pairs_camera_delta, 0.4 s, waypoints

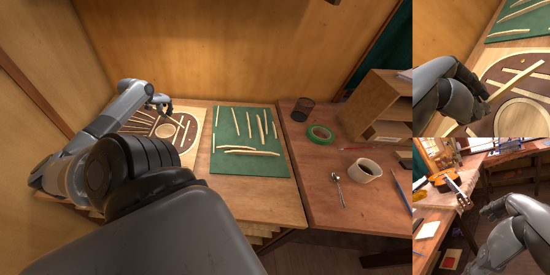R 521 369 -17, 14 -13 98, 98 18 -12, 96, tips 17 -13 122, 29 106 123, 6 107 125, -18 107 121. L -190 -110 806, 2 62 78, -69 58 -44, 2, tips 17 -37 123, 24 -56 125, 6 -55 125, -14 -43 56. Base. Head 62 48. Camera 1477, 0 -67 -75

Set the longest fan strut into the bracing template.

R: position x=+0 y=+0 z=+0 | L: position x=-165 y=+9 z=-6 rotation rx=+0.1 ry=-19.8 rz=-20.9 grip=-2 thumb thumb_x=+2 thumb_y=-12 thumb_z=-4 index index_x=-1 index_y=+7 index_z=-3 middle middle_x=+0 middle_y=+7 middle_z=-3 ring ring_x=+0 ring_y=+0 ring_z=+0 | base forward=+0 left=+0 turn_left=+0.0
